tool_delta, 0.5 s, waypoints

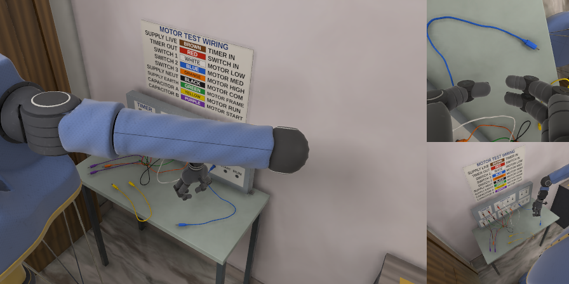R -53 1072 1042, -8 99 14, -88 0 -47, 22, tips 0 -23 159, 15 21 160, -15 22 160. Camera 1178, 2 61 79, 100 -3 0

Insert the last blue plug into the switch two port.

R546540508488505415501t500499500i500501500m500500500
